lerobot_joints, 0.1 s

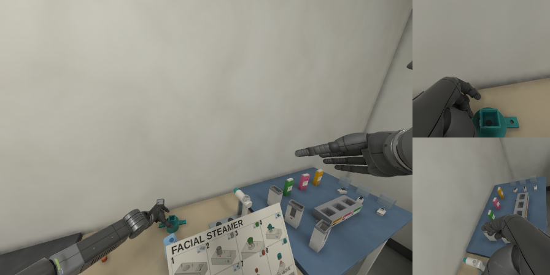R joints 58 129 -1 140 96 -76 144, 290 -372 533, 85 22 -49, 17 -97 -15, 96, tips 15 -12 123, 21 106 124, 4 106 125, -13 107 122, -28 104 102. L joints 73 14 -92 60 51 -27 84, 648 -46 67, 5 -61 -79, -100 -9 0, 55, tips 15 1 125, 15 -95 126, 6 -44 74, -10 -40 66, -21 -39 60. Torso joints 289. Base. Head -20 16. Camera 101 -34 664, 89 -33 -32, -34 -94 1
{"right_j1.pos": 57.8, "right_j2.pos": 128.8, "right_j3.pos": -1.4, "right_j4.pos": 140.4, "right_j5.pos": 96.2, "right_j6.pos": -76.3, "right_j7.pos": 143.9, "right_grip.pos": 100, "right_thumb_x.pos": 14.9, "right_thumb_y.pos": -12.0, "right_thumb_z.pos": 123.1, "right_index_x.pos": 21.1, "right_index_y.pos": 105.6, "right_index_z.pos": 124.2, "right_middle_x.pos": 3.9, "right_middle_y.pos": 106.3, "right_middle_z.pos": 125.3, "right_ring_x.pos": -12.5, "right_ring_y.pos": 106.7, "right_ring_z.pos": 121.6, "right_little_x.pos": -28.2, "right_little_y.pos": 104.3, "right_little_z.pos": 102.2, "left_j1.pos": 72.6, "left_j2.pos": 13.6, "left_j3.pos": -92.3, "left_j4.pos": 59.9, "left_j5.pos": 51.3, "left_j6.pos": -27.1, "left_j7.pos": 84.1, "left_grip.pos": 57, "left_thumb_x.pos": 15.4, "left_thumb_y.pos": 0.6, "left_thumb_z.pos": 124.7, "left_index_x.pos": 15.5, "left_index_y.pos": -94.9, "left_index_z.pos": 125.8, "left_middle_x.pos": 6.2, "left_middle_y.pos": -43.7, "left_middle_z.pos": 74.0, "left_ring_x.pos": -10.1, "left_ring_y.pos": -40.2, "left_ring_z.pos": 65.8, "left_little_x.pos": -21.1, "left_little_y.pos": -39.0, "left_little_z.pos": 59.8, "t1.pos": 289.4, "forward.pos": 0.0, "left.pos": 0.0, "turn_left.pos": 0.0, "pan.pos": -20.1, "tilt.pos": 16.3}

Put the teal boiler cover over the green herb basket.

{"right_j1.pos": 57.8, "right_j2.pos": 128.8, "right_j3.pos": -1.3, "right_j4.pos": 140.3, "right_j5.pos": 96.2, "right_j6.pos": -76.3, "right_j7.pos": 143.9, "right_grip.pos": 100, "right_thumb_x.pos": 14.9, "right_thumb_y.pos": -12.0, "right_thumb_z.pos": 123.1, "right_index_x.pos": 21.1, "right_index_y.pos": 105.6, "right_index_z.pos": 124.3, "right_middle_x.pos": 3.9, "right_middle_y.pos": 106.3, "right_middle_z.pos": 125.3, "right_ring_x.pos": -12.6, "right_ring_y.pos": 106.7, "right_ring_z.pos": 121.6, "right_little_x.pos": -28.2, "right_little_y.pos": 104.3, "right_little_z.pos": 102.2, "left_j1.pos": 71.3, "left_j2.pos": 10.8, "left_j3.pos": -94.4, "left_j4.pos": 55.2, "left_j5.pos": 50.8, "left_j6.pos": -23.9, "left_j7.pos": 84.9, "left_grip.pos": 52, "left_thumb_x.pos": 15.4, "left_thumb_y.pos": -3.4, "left_thumb_z.pos": 124.7, "left_index_x.pos": 15.4, "left_index_y.pos": -92.3, "left_index_z.pos": 125.9, "left_middle_x.pos": 6.2, "left_middle_y.pos": -43.8, "left_middle_z.pos": 73.6, "left_ring_x.pos": -10.1, "left_ring_y.pos": -40.2, "left_ring_z.pos": 65.1, "left_little_x.pos": -20.7, "left_little_y.pos": -39.1, "left_little_z.pos": 59.8, "t1.pos": 289.1, "forward.pos": 0.0, "left.pos": 0.0, "turn_left.pos": 0.0, "pan.pos": -20.1, "tilt.pos": 16.3}
